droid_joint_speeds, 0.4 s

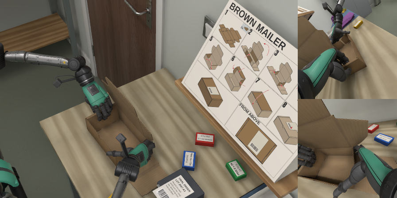R joints 74 62 -84 105 84 -25 60, 535 -102 850, -10 77 -63, 99 -1 -16, 96, tips 22 -33 111, 19 127 109, 4 127 111, -12 122 113, -28 117 92. L joints 70 48 -68 95 -76 57 129, 509 83 854, 4 -15 -99, -11 98 -16, 11, tips 15 -35 121, 20 -60 123, 4 -61 123, -13 -61 122, -28 -63 110. Torso joints 211. Base. Camera 154 -887 2083, 34 57 -74, 85 -52 -1

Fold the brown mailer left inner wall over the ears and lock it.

[0.00, 0.00, 0.00, 0.00, -0.01, 0.00, 0.01, 0.00, 0.000, 0.003, 0.002, 0.000, 0.000, 0.000, 0.000, 0.000, 0.000, 0.000, 0.000, 0.000, 0.000, 0.000, 0.000, -0.01, 0.03, 0.01, 0.01, 0.02, 0.01, -0.02, 1.00, 0.000, 0.000, 0.000, 0.000, 0.000, 0.000, 0.000, 0.000, 0.000, 0.000, 0.000, 0.000, 0.000, 0.000, 0.000, 0.000, 0.000, 0.000, 0.000]
